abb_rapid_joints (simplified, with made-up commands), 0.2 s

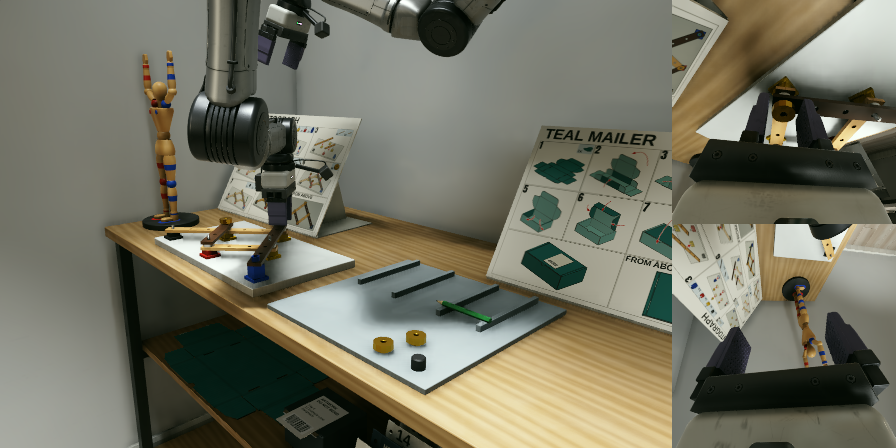R joints 54 -17 -57 73 39 -90 10, 494 237 396, 15 34 -93, -85 53 6, 94. L joints 0 7 -8 90 7 -89 89, 390 233 68, 0 0 -100, -99 16 0, 36. Torso joints 542. Camera -702 146 336, 97 -3 -25, -3 -100 -1
T_ROB_R: MoveAbsJ [53.5,-16.6,-57.4,72.7,39.1,-90.4,10.4], v10, fine, tool0;
T_ROB_R: g_MoveTo 94.0;
T_ROB_L: MoveAbsJ [-0.5,7.1,-8.1,90.5,7.1,-89.0,89.1], v10, fine, tool0;
T_ROB_L: g_MoveTo 35.5;
Set_torso [542.2];

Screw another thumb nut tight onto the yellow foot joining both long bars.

T_ROB_L: MoveAbsJ [-0.5,6.9,-7.9,90.5,6.9,-89.1,89.7], v10, fine, tool0;
T_ROB_L: g_MoveTo 0.0;
